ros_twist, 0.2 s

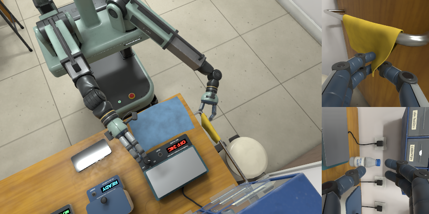R 769 -87 978, 96 21 -21, 20 5 98, 32, tips 0 -25 145, 12 24 146, -12 24 146. L 692 295 629, 73 -66 -20, -67 -74 0, 0, tips 0 5 147, 12 -7 148, -12 -5 147. Camera 921 -82 1720, -34 17 -92, 47 88 -1

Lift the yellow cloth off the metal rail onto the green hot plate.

right_twist: {linear: {x: 0.000, y: 0.000, z: 0.000}, angular: {x: 0.00, y: 0.00, z: 0.00}}
right_gripper: {position: 0.032}
right_thumb: {thumb_x: 0.000, thumb_y: 0.000, thumb_z: 0.000}
right_index: {index_x: 0.000, index_y: 0.000, index_z: 0.000}
right_middle: {middle_x: 0.000, middle_y: 0.000, middle_z: 0.000}
left_twist: {linear: {x: 0.000, y: 0.000, z: 0.000}, angular: {x: 0.00, y: 0.00, z: 0.00}}
left_gripper: {position: 0.000}
left_thumb: {thumb_x: 0.000, thumb_y: 0.000, thumb_z: 0.000}
left_index: {index_x: 0.000, index_y: 0.000, index_z: 0.000}
left_middle: {middle_x: 0.000, middle_y: 0.000, middle_z: 0.000}
